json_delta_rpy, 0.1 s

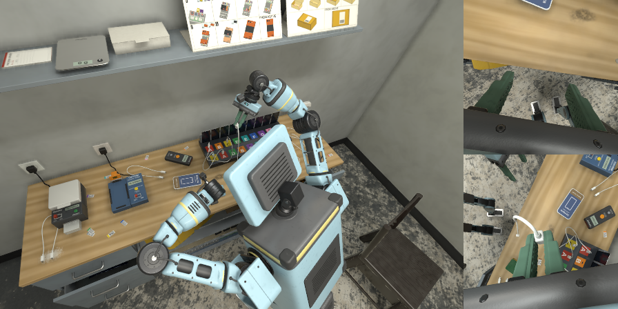R 510 -134 1307, 2 46 -89, 95 26 15, 10. L 426 107 1045, 33 -18 -93, -41 -91 4, 72. Base. Camera 27 444 2036, 41 -47 -78, -70 -71 6

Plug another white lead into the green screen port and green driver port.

{"right": {"position": {"x": -1.6, "y": -7.9, "z": 4.0}, "rotation": {"roll": -0.4, "pitch": 1.9, "yaw": -3.1}, "grip": 0.00}, "left": {"position": {"x": -0.4, "y": -23.2, "z": -5.4}, "rotation": {"roll": -0.3, "pitch": -0.8, "yaw": -2.1}, "grip": 0.67}}
